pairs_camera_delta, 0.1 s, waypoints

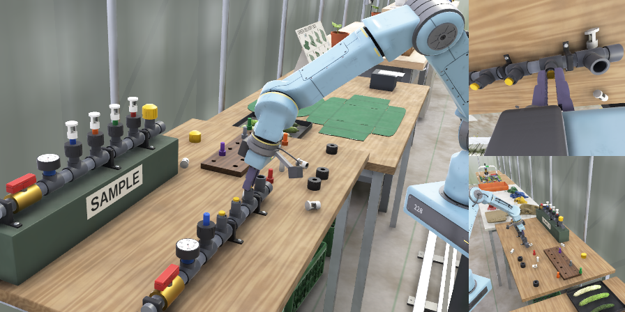R 31 60 1147, -30 84 44, 40 -31 86, 12. Base. Camera 571, 5 -93 -37

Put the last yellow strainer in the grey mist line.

position x=+0 y=-1 z=+0 grip=+14 | base forward=+0 left=+0 turn_left=+0.0
